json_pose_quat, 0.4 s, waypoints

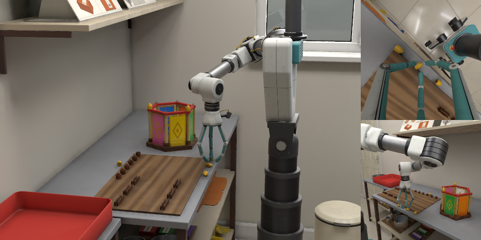R 306 -224 40, 0 0 -100, -32 95 0, 29, tips 0 -21 199, 18 10 199, -18 11 199. Base. Camera -195 1854 793, 28 -92 -27, -96 -29 -1
{"arm": {"position": [0.306, -0.224, 0.040], "rotation": [0.000, 0.160, -0.987, 0.001], "gripper": 0.029, "thumb": [0.000, -0.021, 0.199], "index": [0.018, 0.010, 0.199], "middle": [-0.018, 0.011, 0.199]}, "base": [0.000, 0.000, 0.000]}

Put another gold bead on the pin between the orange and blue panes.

{"arm": {"position": [0.307, -0.222, 0.014], "rotation": [0.001, 0.170, -0.986, 0.000], "gripper": 0.030, "index": [0.019, 0.010, 0.199], "middle": [-0.019, 0.011, 0.199]}}
